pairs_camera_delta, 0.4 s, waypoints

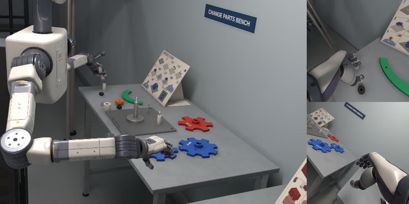R 14 202 1380, 25 70 67, 61 -66 45, 56, tips 15 11 125, 21 82 126, 4 82 125, -12 83 122, -27 85 109. L -323 -156 2554, 41 85 33, 3 35 -94, 34, tips 15 -22 124, 24 -71 125, 7 -71 125, -10 -40 66, -21 -40 59. Base. Camera 887, 8 -93 -35

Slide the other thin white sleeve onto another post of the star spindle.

R: position x=+0 y=+0 z=+0 thumb thumb_x=+0 thumb_y=+0 thumb_z=+0 index index_x=+0 index_y=+0 index_z=+0 ring ring_x=+0 ring_y=+0 ring_z=+0 little little_x=+0 little_y=+0 little_z=-1 | L: position x=-30 y=-2 z=+53 rotation rx=+1.4 ry=-10.4 rz=-4.8 grip=-1 thumb thumb_x=+0 thumb_y=+0 thumb_z=+0 ring ring_x=+0 ring_y=+0 ring_z=+0 little little_x=+0 little_y=+0 little_z=+0 | base forward=+0 left=+0 turn_left=+0.0
